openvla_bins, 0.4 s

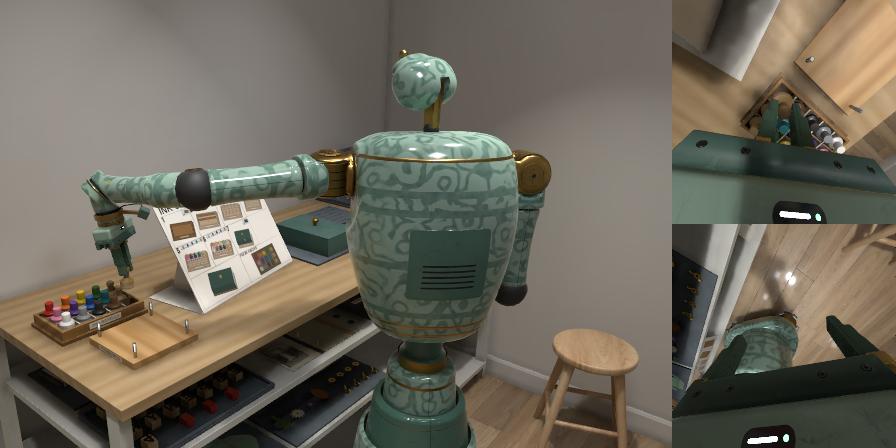R 396 279 1934, -2 95 32, 99 -2 11, 110. L -527 112 1521, 17 94 29, -17 32 -93, 17. Base. Camera 1573, 2 -95 -32

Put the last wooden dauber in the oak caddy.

128 128 128 128 128 128 255 127 134 129 128 128 128 1 128 128 128
